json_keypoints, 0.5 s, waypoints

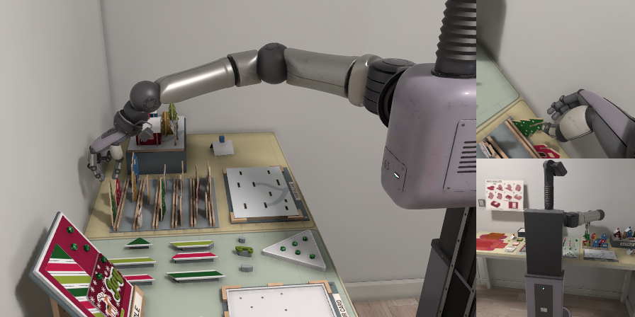R 643 -300 125, 0 0 -100, 100 5 0, 14, tips 13 26 105, 20 53 105, 5 53 106, -9 34 55. Base. Camera 460 661 614, -10 -90 -43, -99 11 1
{"arm": {"points": [643.2, -300.0, 244.6, 626.1, -301.0, 124.6, 660.4, -299.3, 124.6], "thumb": [12.8, 25.8, 104.7], "index": [19.9, 52.8, 105.4], "middle": [5.2, 52.7, 105.6], "ring": [-8.5, 33.8, 55.1]}, "base": [0.0, 0.0, 0.000]}

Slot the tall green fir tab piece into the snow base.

{"arm": {"points": [642.8, -299.7, 215.9, 625.7, -300.9, 96.0, 659.9, -299.3, 95.9], "thumb": [12.7, 25.9, 104.7], "index": [19.9, 52.5, 105.6], "middle": [5.2, 52.6, 105.6], "ring": [-8.5, 33.8, 55.0]}}
